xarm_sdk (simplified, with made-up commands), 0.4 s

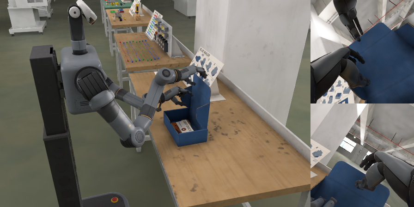R 638 -6 311, 70 15 -70, 70 2 71, 45, tips 16 16 124, 26 78 125, 6 78 124, -15 78 121. L 604 40 175, 86 -7 -51, -51 3 -86, 33, tips 17 -12 124, 27 -80 125, 6 -44 75, -13 -40 67. Base. Camera 18 -1294 907, 25 85 -46, 96 -29 -1
right.set_servo_cartesian([638.1, -6.4, 311.5, 134.5, -5.4, 96.9])
right.set_gripper_position(400)
right.move_thumb(16.4, 16.2, 123.5)
right.move_index(26.4, 78.0, 124.5)
right.move_middle(5.6, 77.7, 124.3)
right.move_ring(-15.4, 78.4, 121.2)
left.set_servo_cartesian([603.5, 40.1, 174.7, -120.7, -0.8, -94.4])
left.set_gripper_position(291)
left.move_thumb(16.9, -12.2, 123.8)
left.move_index(26.5, -79.6, 125.3)
left.move_middle(5.6, -43.7, 74.6)
left.move_ring(-13.1, -40.1, 66.9)
base.move(0.0, 0.0, 0.0)

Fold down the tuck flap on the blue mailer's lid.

right.set_servo_cartesian([642.2, -6.0, 309.7, 134.3, -5.5, 97.0])
right.set_gripper_position(404)
right.move_thumb(16.4, 15.9, 123.5)
right.move_index(25.9, 78.2, 124.5)
right.move_middle(5.6, 78.0, 124.2)
right.move_ring(-15.7, 78.2, 121.1)
left.set_servo_cartesian([605.2, 39.6, 175.5, -119.8, -1.0, -94.5])
left.set_gripper_position(292)
left.move_thumb(16.9, -12.1, 123.8)
left.move_index(26.7, -79.8, 125.3)
left.move_middle(5.6, -43.7, 74.5)
left.move_ring(-13.1, -40.1, 67.2)
base.move(0.1, 0.0, 0.0)
